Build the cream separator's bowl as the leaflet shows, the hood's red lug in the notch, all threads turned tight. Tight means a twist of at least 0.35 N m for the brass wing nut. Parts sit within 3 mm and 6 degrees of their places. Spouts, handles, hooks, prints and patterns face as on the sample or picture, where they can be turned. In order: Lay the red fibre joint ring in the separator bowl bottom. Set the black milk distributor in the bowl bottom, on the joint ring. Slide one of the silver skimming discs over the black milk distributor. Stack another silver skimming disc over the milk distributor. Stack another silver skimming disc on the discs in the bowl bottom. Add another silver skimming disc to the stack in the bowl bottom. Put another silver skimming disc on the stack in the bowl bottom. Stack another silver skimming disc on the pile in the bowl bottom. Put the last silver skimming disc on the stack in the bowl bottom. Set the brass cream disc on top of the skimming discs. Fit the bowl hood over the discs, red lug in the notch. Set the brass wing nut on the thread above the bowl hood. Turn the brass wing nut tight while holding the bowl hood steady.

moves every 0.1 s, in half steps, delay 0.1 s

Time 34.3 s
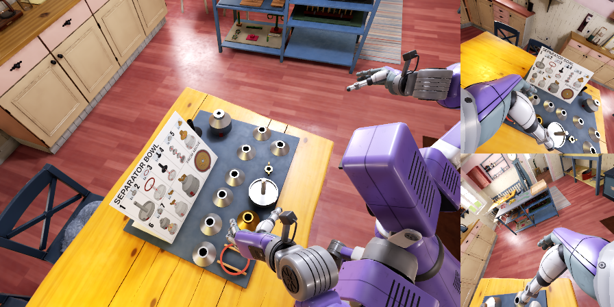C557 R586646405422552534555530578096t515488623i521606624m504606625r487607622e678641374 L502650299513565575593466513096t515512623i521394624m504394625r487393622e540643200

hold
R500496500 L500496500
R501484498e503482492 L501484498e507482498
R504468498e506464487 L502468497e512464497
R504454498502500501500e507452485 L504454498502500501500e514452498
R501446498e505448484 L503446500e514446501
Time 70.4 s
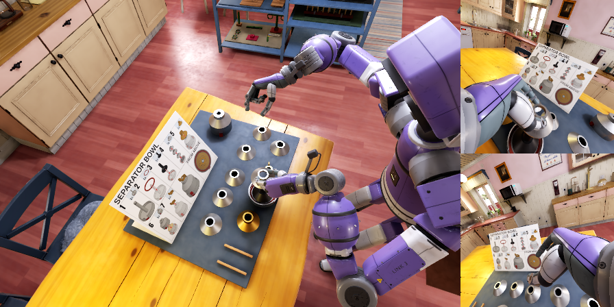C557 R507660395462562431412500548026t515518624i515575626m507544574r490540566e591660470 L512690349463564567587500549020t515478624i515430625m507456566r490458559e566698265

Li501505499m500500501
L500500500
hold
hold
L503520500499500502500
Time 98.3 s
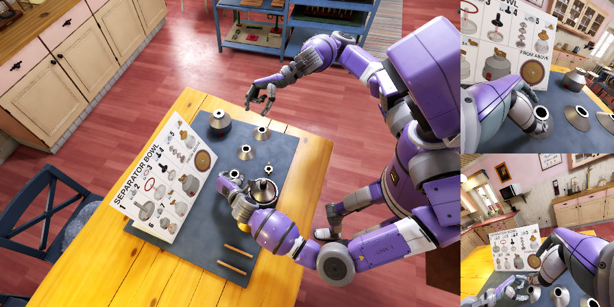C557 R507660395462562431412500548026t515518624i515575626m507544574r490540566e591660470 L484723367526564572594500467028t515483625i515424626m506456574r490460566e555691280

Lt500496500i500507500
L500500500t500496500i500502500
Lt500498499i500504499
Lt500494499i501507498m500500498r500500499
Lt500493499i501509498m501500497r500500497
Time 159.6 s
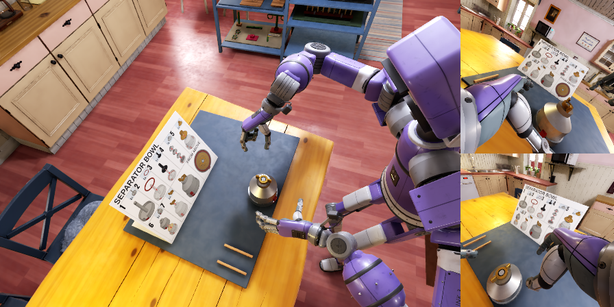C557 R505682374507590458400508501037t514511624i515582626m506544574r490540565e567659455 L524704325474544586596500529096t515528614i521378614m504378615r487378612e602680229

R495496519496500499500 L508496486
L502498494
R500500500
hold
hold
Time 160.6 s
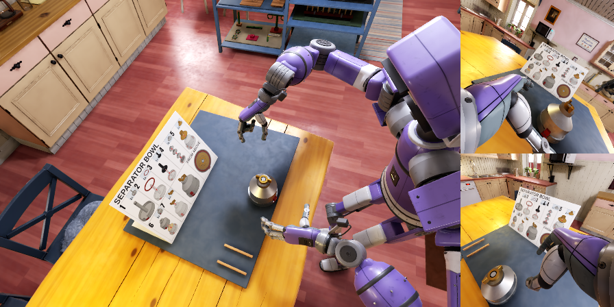C557 R504680380508589454400509500037t515511624i515582626m506544574r490540566e570659458 L526702321474544586596500529096t516528614i521378614m504378615r487378612e606674226

hold
hold
hold
hold
hold
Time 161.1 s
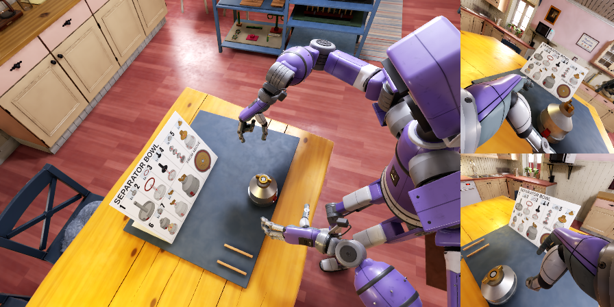C557 R504680380508589454400509500037t515511624i515582626m506544574r490540566e570659458 L526702321474544586596500529096t516528614i521378614m504378615r487378612e606674226

done
